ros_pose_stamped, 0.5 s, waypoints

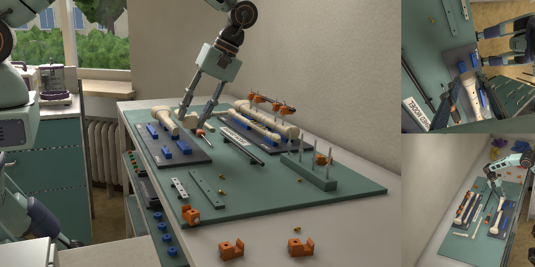R 481 -35 122, -42 14 -90, -91 1 42, 46. Base. Camera 190 -914 357, 32 90 -29, 94 -34 0
pose: {position: {x: 0.4812, y: -0.0353, z: 0.1217}, orientation: {x: 0.673, y: -0.704, z: -0.200, w: 0.104}}
gripper: {position: 0.0459}
base: {forward: 0.0000, left: 0.0000, turn_left: 0.000}

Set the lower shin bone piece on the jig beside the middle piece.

pose: {position: {x: 0.4672, y: -0.0742, z: 0.0995}, orientation: {x: 0.658, y: -0.702, z: -0.238, w: 0.136}}
gripper: {position: 0.0348}
base: {forward: -0.0001, left: 0.0001, turn_left: 0.000}
